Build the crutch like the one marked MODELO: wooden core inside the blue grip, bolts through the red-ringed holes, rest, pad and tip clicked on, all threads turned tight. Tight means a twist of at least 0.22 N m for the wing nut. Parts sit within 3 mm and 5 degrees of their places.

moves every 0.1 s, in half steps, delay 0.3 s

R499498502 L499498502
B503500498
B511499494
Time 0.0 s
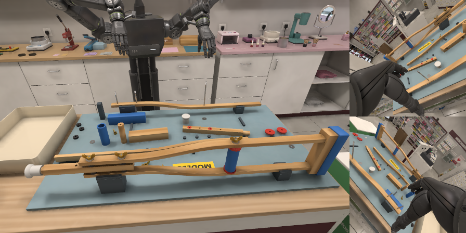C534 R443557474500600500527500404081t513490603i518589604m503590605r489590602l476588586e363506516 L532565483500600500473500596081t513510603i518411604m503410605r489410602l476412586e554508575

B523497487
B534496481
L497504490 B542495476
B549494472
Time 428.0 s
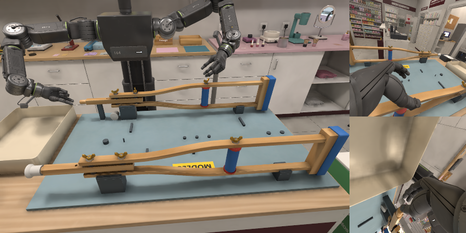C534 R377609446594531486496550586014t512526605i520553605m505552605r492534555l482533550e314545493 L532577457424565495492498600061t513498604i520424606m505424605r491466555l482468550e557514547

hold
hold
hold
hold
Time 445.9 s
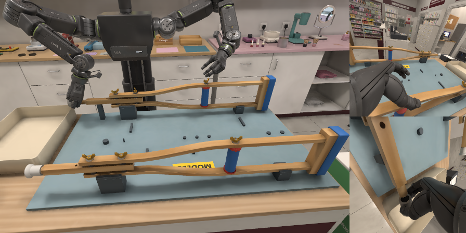C534 R383609446439570538511555417022t511523604i518557605m503558605r492536547l482535543e349518463 L533577457424565495492498600061t513498604i520424606m505424605r491466555l482468550e557514547

hold
hold
R502500501499502502500
R506500502499502504500
R508500501498502506500e525492490
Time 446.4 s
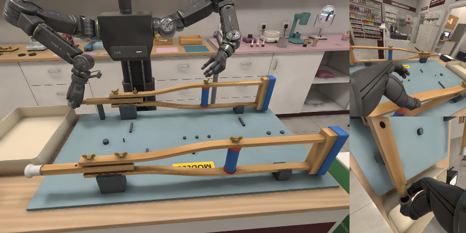C534 R383609446439570538511555417022t511523604i519556605m505558605r491536547l482535543e349518463 L533577457424565495492498600061t513498604i520424606m505424605r491466555l482468550e557514547

R508500501498502506500e529490489
Re524490494
hold
hold
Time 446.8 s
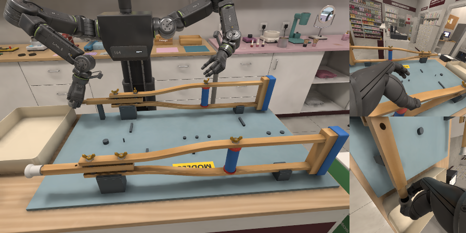C534 R384609446438569539509555417022t510523604i519556605m505558605r491536547l482535543e351518462 L533577457424565495492498600061t513498604i520424606m505424605r491466555l482468550e557514547

hold
hold
hold
R503498503
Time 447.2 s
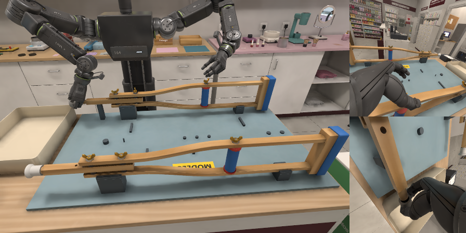C534 R385609446437568539507554416022t510523604i519556605m505558605r491536547l482535543e354516461 L533577457424565495492498600061t513498604i520424606m505424605r491466555l482468550e557514547

R505498504501500503500
R507498505501502503500t505533485
R508500503
R509500503499502502500e519496494
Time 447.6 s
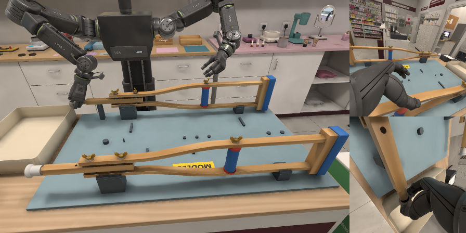C534 R385609446437568539507554416022t510523604i519556605m505558605r491536547l482535543e354516461 L533577457424565495492498600061t513498604i520424606m505424605r491466555l482468550e557514547

R512500502e525490494
R514498503e532486495
R518498504e532486495
R519498505e530490494
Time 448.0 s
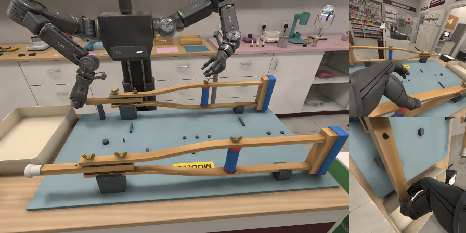C534 R386609446437567539506555417022t511522604i519556605m505558605r491536547l482535543e356516460 L533577457424565495492498600061t513498604i520424606m505424605r491466555l482468550e557514547

R522500504
hold
R514498503
Rt507532486i499483494
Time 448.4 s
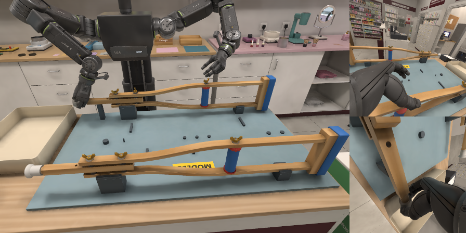C534 R389609447436566540505555417022t510523604i518556605m505558605r491536547l482535543e361514459 L532577457424565495492498600061t513498604i520424606m505424605r491466555l482468550e557514547

hold
Rt508531487i499484494m500483492
Rt507530487
R502498501t507529488i498485495m500484493
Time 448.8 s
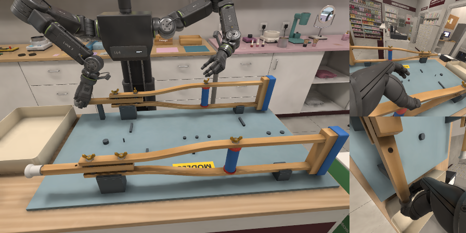C534 R391609447436566540505555417022t509522604i519556605m505558605r491536547l482535543e363514458 L532577457424565495492498600061t513498604i520424606m505424605r491466555l482468550e557514547

R497500501i498486495m499484493
R495500502t503516496i499493498m499492497
Rt499500500i501500500m499500500
Rt500499500i500501500m500501500
Rt500499500i500502500m501502500
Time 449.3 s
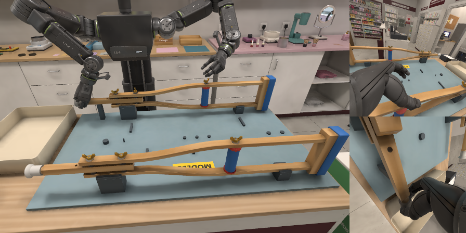C534 R390609447437566540505555417022t510522604i519556605m506558605r491536547l482535543e363514458 L532577457424565495492498600061t513498604i520424606m505424605r491466555l482468550e557514547

Rt500499500i500502500m501502500
Rt500498500i500502500m500503500
Rt501491499i500508500m500508500r500498502l500499502
Rt502487500i500513500m500513500r500498503
Rt502490500m500509500r500498506l501498504
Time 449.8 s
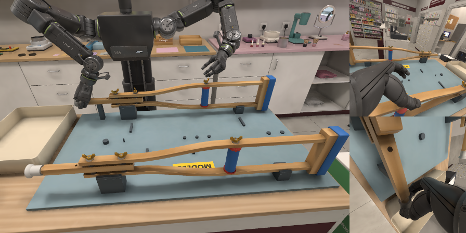C534 R390609447436566539506555417028t510519604i520558605m506560605r491536547l482535543e362514459 L533577457424565495492498600061t513498604i520424606m505424605r491466555l482468550e557514547

Ri500506500m500504500l500500503
Rt501499500
Rr500500502l500500501
R496498501499502496500l501500501
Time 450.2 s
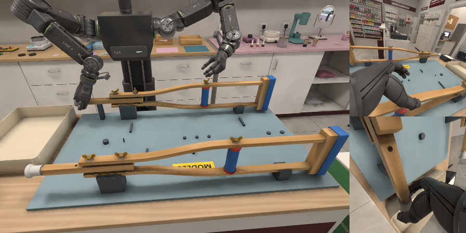C534 R390609447436566539505555417050t511508604i520570605m506572605r491534550l481534545e362514459 L533577457424565495492498600061t513498604i520424606m505424605r491466555l482468550e557514547

R492496499500506489500r500500502
R488492498501512481500l500500501
R482490496501518473500
R481488493502522467500
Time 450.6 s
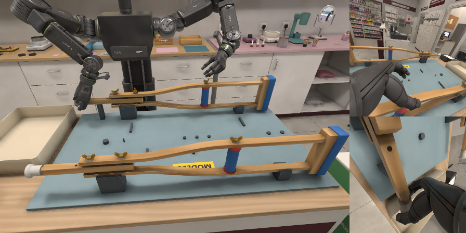C534 R390609447437567540506555416052t512507604i520571605m506572605r491534554l482534548e362514459 L533577457424565495492498600061t513498604i520424606m505424605r491466555l482468550e557514547

R477486492501524462500e399522544
R477486492500524460500e392536550
R477486494501524458500e388552557
R475488493501524458500e392564563
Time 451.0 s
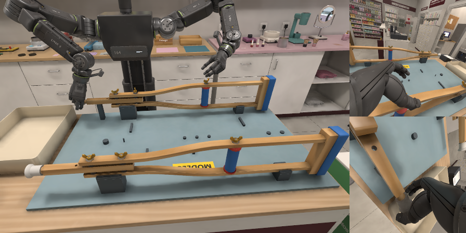C534 R388608446453576546506554416052t512507604i520571605m506572605r491534555l481534549e352514463 L533577457424565495492498600061t513498604i520424606m505424605r491466555l482468550e557514547

R475488493502526458500e405570563
R475488493502526458500e417572565
R474490495502526458500e426566569
R473494499501524458500e435558572
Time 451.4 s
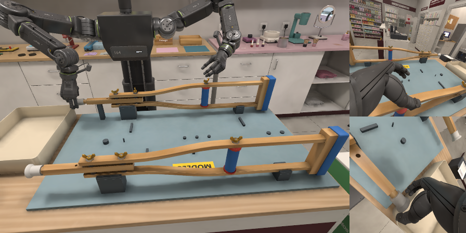C534 R385606444480584551507553416052t512507604i520571605m506572605r491534555l481534549e333522472 L533577457424565495492498600061t513498604i520424606m505424605r491466555l482468550e557514547

R472502507501526458500e443560575
R468508512500526460500e447556581
R466512517502526460500
R466512517502524460500
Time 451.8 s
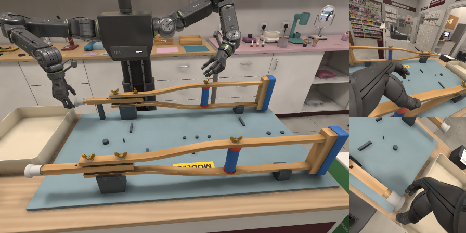C534 R382605443509585553507552415052t512507604i520571605m506572605r491534555l481534549e320533484 L532577457424565495492498600061t513498604i520424606m505424605r491466555l482468550e557514547

R469512516502524460500
R474510518500522464500
R481506523501518473500
R492500529501512481500
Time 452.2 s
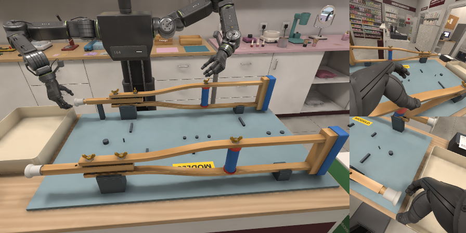C534 R378606446536579550507551414052t512507604i520571605m506572605r491534555l481534549e312542498 L532577457424565495492498600061t513498604i520424606m505424605r491466555l482468550e558514547

R502492537
R505490534
R504490523
hold
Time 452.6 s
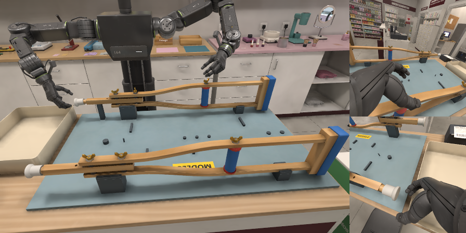C534 R375607449553571546506550414052t512507604i520571605m506572605r491534555l481534549e308546509 L532577457424565495492498600061t513498604i520424606m505424605r491466555l482468550e558514547

hold
hold
R499500502
hold
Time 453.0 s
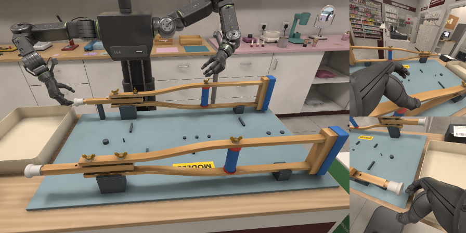C534 R376606453554571545506550414052t512507604i520571605m506572605r491534555l481534549e307547513 L532577457424565495492498600061t513498604i520424606m505424605r491466555l482468550e558514547

hold
R501498504
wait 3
R509500503
R518500504
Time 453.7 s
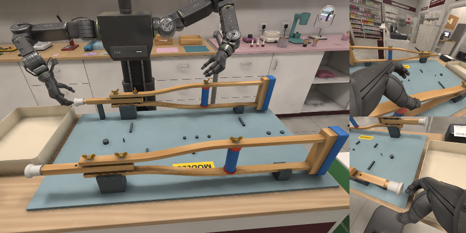C534 R376606453554571545506550414052t512507604i520571605m506572605r491534555l481534549e307547513 L532577457424565495492498600061t513498604i520424606m505424605r491466555l482468550e558514547

R526500505
R526498505
R526498505
R530498507
R535500509
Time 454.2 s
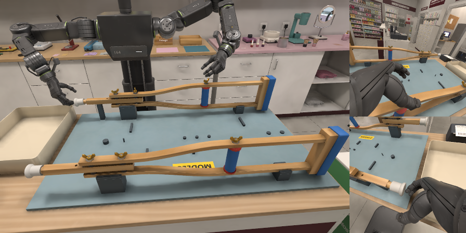C534 R379606453554571546506550414052t512507604i520571605m506572605r491534555l481534549e308547512 L532577457424565495492498600061t513498604i520424606m505424605r491466555l482468550e558514547

R539500510i504501501
R536502511i506502501
R535502510i508502501m501500500
Ri510502501
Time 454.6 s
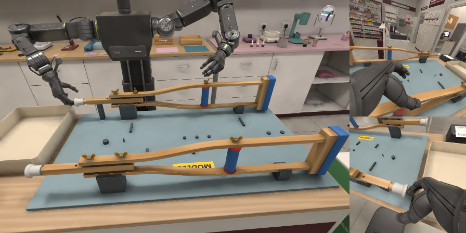C534 R380606453554572544505550413052t512507604i514571604m505572605r491534555l481534549e308546510 L531577457424565495492498600061t513498604i520424606m505424605r491466555l482468550e557514547

Ri511502502
hold
Ri513501502
R526504510i514501501
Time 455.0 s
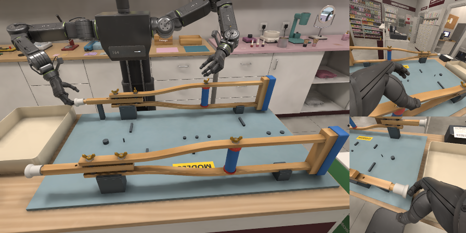C534 R381605453554572543503550413052t512507604i513571604m504572605r491534555l481534549e308546509 L531576457424565495492498600061t513498604i520424606m505424605r491466555l482468550e558514547

R518504509i515501501
R510504508i516501501
R502504507i516501501
R495504507i516501501
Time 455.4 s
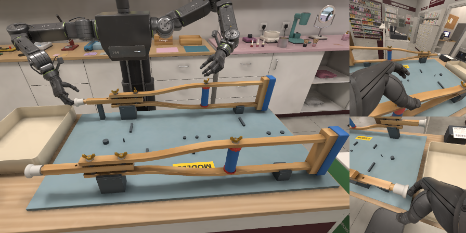C534 R381605453554573543502549413052t512507604i513571605m504572605r491534555l481534549e308546509 L531576457424565495492499600061t513498604i520424606m505424605r491466555l482468550e558514547

R492502505i514500500
R494500504i513499500
R499498504i509499499
Ri508498499
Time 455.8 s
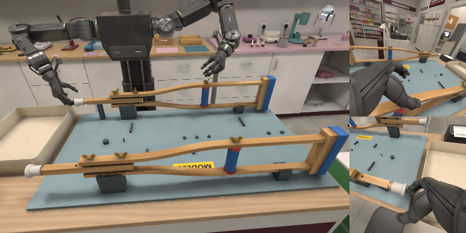C534 R379606453554572544503550414053t512507604i520572606m505572605r491534555l481534549e308546511 L532577457424565495492498600061t513498604i520424606m505424605r491466555l482468550e558514547

Ri505499499
Ri503500500
Ri502500500
R509498503i501500500
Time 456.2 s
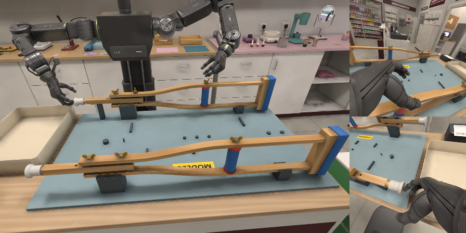C534 R378606453554571545505550414052t512507604i527571605m505572605r491534555l481534549e308547513 L532577457424565495492498600061t513498604i520424606m505424605r491466555l482468550e558514547

R518496504i500501500
R528496506i499501500
R536496507i499501500
R540496508i501500500
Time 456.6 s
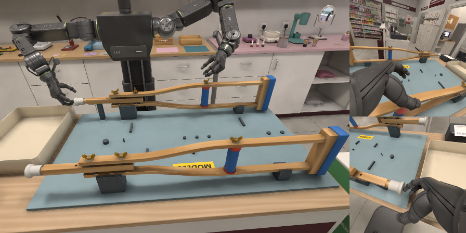C534 R378606453554571545505550414052t512507604i526571605m505572605r491534555l481534549e308547513 L532577457424565495492498600061t513498604i520424606m505424605r491466555l482468550e558514547

R542496509i502500500
R543496509
R543498509i506500501
R545500510
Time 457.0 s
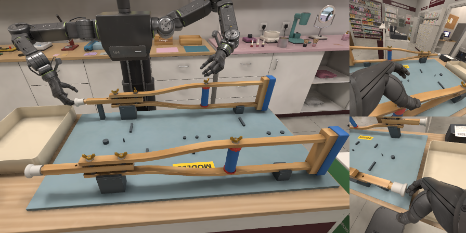C534 R380606453554572544504550414052t512507604i517572605m505572605r491534555l481534549e308546511 L531577457424565495492498600061t513498604i520424606m505424605r491466555l482468550e557514547

R547500511i510499502
R539500510i510498501
R536500511i512497501
Ri514496501m501499500
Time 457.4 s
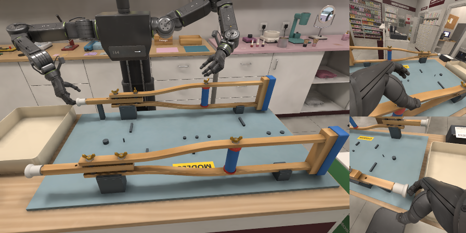C534 R383605453554572543503550413054t512507604i513574604m504573605r491534555l481534549e308546508 L531577457424565495492498600061t513498604i520424606m505424605r491466555l482468550e558514547

Ri515495501
R510496502499500502500t500499500m502499500
Ri517494502m502499500
Ri518493501
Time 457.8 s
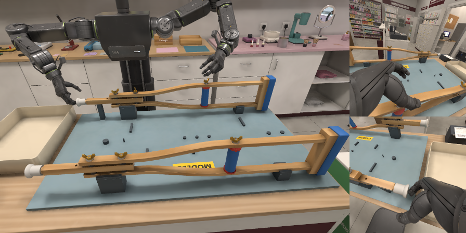C534 R384605453554573543502550413054t512507604i511575604m503573605r491534555l481534549e309545507 L531576457424565495492498600061t513498604i520424606m505424605r491466555l482468550e558514547

Ri516493501m501499500
Ri516493500
R515498505i515492500m501500500
R515498505
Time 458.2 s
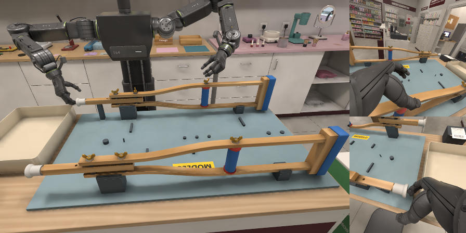C534 R383605453553574541498550413055t512506604i514574605m504573605r491534555l481534549e309546508 L532577457424565495492498600061t513498604i520424606m505424605r491466555l482468550e558514547

R515498505
R513498505
R513496505i512492500
R513496505
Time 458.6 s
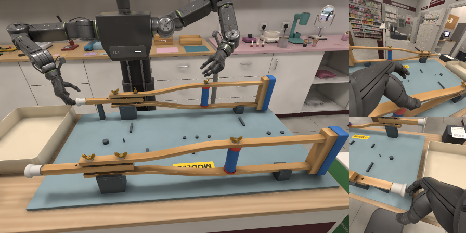C534 R382605453553574542498550413054t512506604i518573605m505572605r491534555l481534549e309546508 L531577457424565495492498600061t513498604i520424606m505424605r491466555l482468550e558514547

R512496507
R512498507499494496500
R512498507
Ri507495500
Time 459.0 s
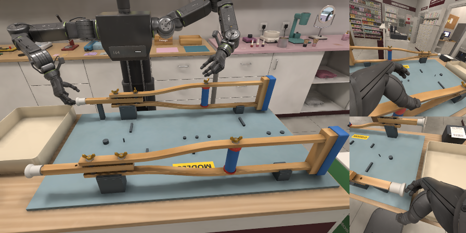C534 R381605453553574542498550413053t512506604i522571606m505572605r491534555l481534549e308546509 L531577457424565495492498600061t513498604i520424606m505424605r491466555l482468550e558514547

Ri507496500
Ri506498500
hold
R515496505i505500500
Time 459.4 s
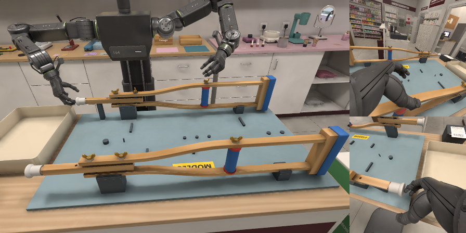C534 R381605453553574542499550413052t512506604i523569606m505573605r491534555l481534549e308546510 L532577457424565495492498600061t513498604i520424606m505424605r491466555l482468550e558514547

R505494504i506500499
R489488500i506501499
R477474494i505501500
R467456486i503502500
R466450481i497502500
R470454483i494502500
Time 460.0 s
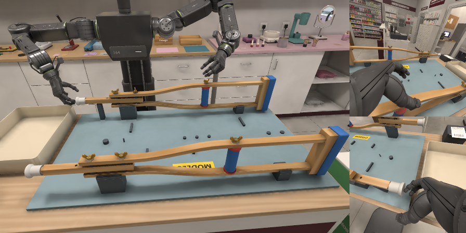C534 R380605453553573542500550413052t512506604i525570605m505573605r491534555l481534549e308546510 L532577457424565495492498600061t513498604i520424606m505424605r491466555l482468550e558514547

R479468488i494501500
Ri495501500
Ri497500500
hold
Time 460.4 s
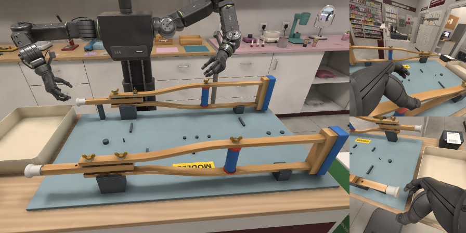C534 R376597450553573543501550413054t512506604i525572605m505573605r491534555l481534549e308546513 L533577457424565495492498600061t513498604i520424606m505424605r491466555l482468550e558514547

hold
hold
hold
hold
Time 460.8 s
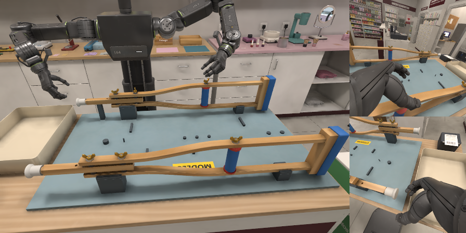C534 R374595449553573543502550413054t512506604i520572605m505573605r491534555l481534549e307546513 L532577457424565495492498600061t513498604i520424606m505424605r491466555l482468550e558514547

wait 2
R499498502 L499498502
R497490501e500490500 L499490502e500492500
R497476501e500478500 L499476502e500478500
R499460502e500462500 L499460502e500460500
R499446502e500452500 L499444504e497448501
R499436502e500448500 L499436504e497440501
R499438502e500448500 L499438502e497442501
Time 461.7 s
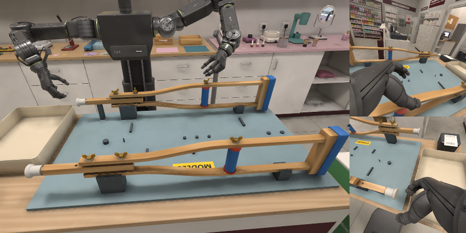C534 R374594449553573543502550413054t512506604i520572605m505573605r491534555l481534549e307545513 L532576457424565495492498600061t513498604i520424606m505424605r491466555l482468550e557512547

R499444502e500448500 L499444502e500446500
R501448503e500448500 L499446502e500450500
R499448502e500448500 L499448502e500450500
R499450502e500448500 L499450502e503452499
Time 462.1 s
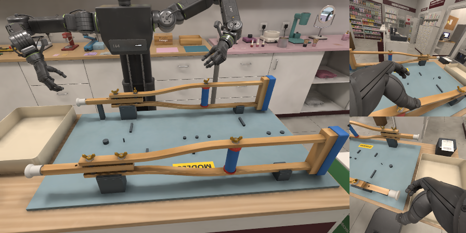C534 R374584449553573543502550413054t512506604i520572605m505573605r491534555l481534549e307536513 L532566457424565495492498600061t513498604i520424606m505424605r491466555l482468550e557503547

R499448504e500448500 L499450502e501450498
R499448504e500448500 L501448503e500448500
R499448502e500448500 L501448504e500448500
R499448502e500448500 L499446504e500448500
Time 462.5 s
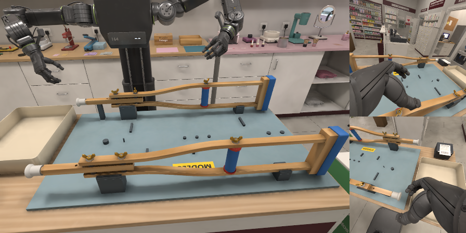C534 R374575449553573543502550413054t512506604i520572605m505573605r491534555l481534549e307527513 L532557457424565495492498600061t513498604i520424606m505424605r491466555l482468550e557494547

R499450502e500448500 L499450502e501450498
R501458503e500448500 L499458502e503456497
R499472502e501460498 L499472502e505468498
hold
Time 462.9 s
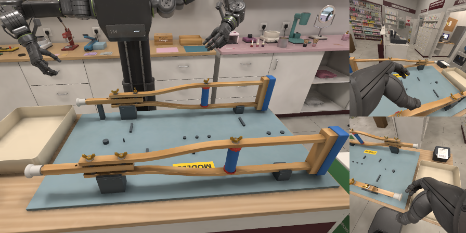C534 R374566449553573543502550413054t512506604i520572605m505573605r491534555l481534549e307519513 L532548457424565495492498600061t513498604i520424606m505424605r491466555l482468550e557486547

hold
hold
hold
hold
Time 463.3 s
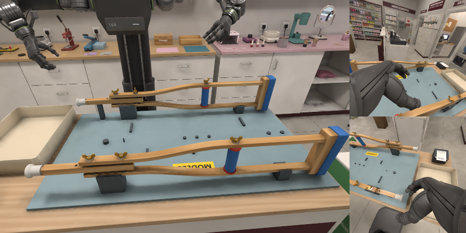C534 R374561449553573543502550413054t512506604i520572605m505573605r491534555l481534549e307511513 L532543457424565495492498600061t513498604i520424606m505424605r491466555l482468550e558479547

B500502499
B500509500
B500520500
B500532500
B500542500
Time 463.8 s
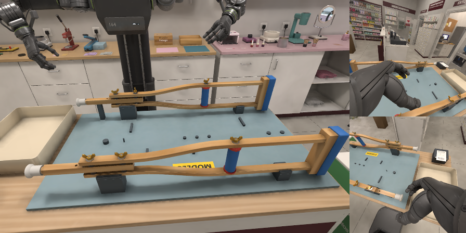C534 R374561449553573543502550413054t512506604i520572605m505573605r491534555l481534549e308511513 L532543457424565495492498600061t513498604i520424606m505424605r491466555l482468550e558479547

B499550501
B499556501
B499560500
B500563500
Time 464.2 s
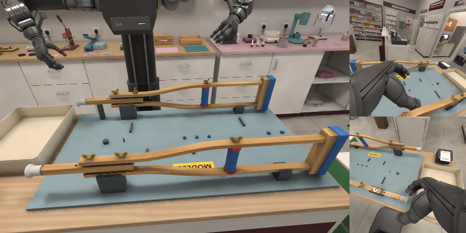C534 R384561450554573543502550413054t512506604i520572605m505573605r491534555l481534549e319511514 L543542458424565495492498600061t513498604i520424606m505424605r491466555l482468550e569480548

B500563500
B500562501
B499559501
B499554501
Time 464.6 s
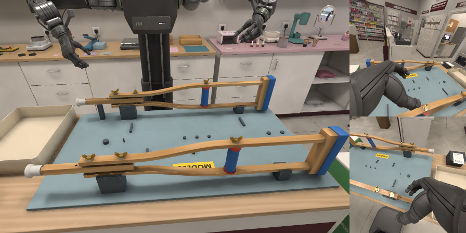C534 R410561452553573543502550413054t512506604i520572605m505573605r491534555l481534549e343511516 L568543460424565495492498600061t513498604i520424606m505424605r491466555l482468550e594479550

B500546500
B500537500
B500527500
B500517500
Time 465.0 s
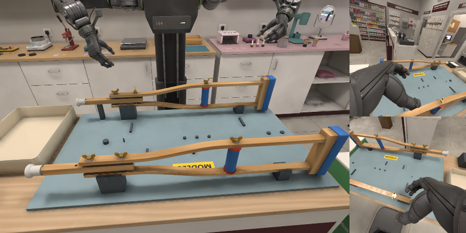C534 R435561454553573543502550413054t512506604i520572605m505573605r491534555l481534549e368511518 L594543462424565495492498600061t513498604i520424606m505424605r491466555l482468550e618479552

hold
R495500502
hold
hold
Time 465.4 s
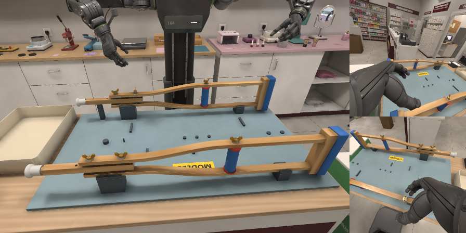C534 R447561455553573543502550413054t512506604i520572605m505573605r491534555l481534549e380511519 L606543463424565495492498600061t513498604i520424606m505424605r491466555l482468550e630479553

hold
hold
hold
Lt500502500i499497500m500507499
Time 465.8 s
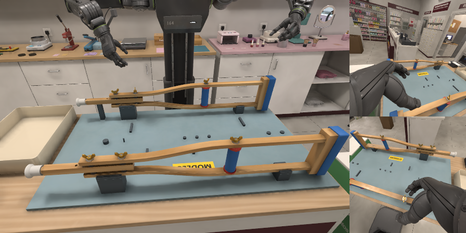C534 R446561455553573543502550413054t512506604i520572605m505573605r491534555l481534549e380511519 L605542463424565495492498600061t513498604i520424606m505424605r491466555l482468550e630479553

Lt500506501i497493500m499523490
Lt500510500i494489499m499536471
Lt500510499i494490498m500530465
Lt500507498m501515473
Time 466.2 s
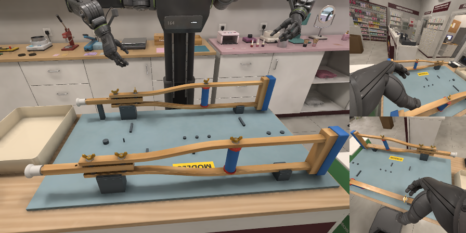C534 R447561455553573543502550413054t512506604i520572605m505573605r491534555l481534549e380511519 L606543463424565495492498600061t513498604i519424606m505426605r491466555l482468550e630479553

Lm501504485
Lm501501493
Lm500500496
Lm500500498
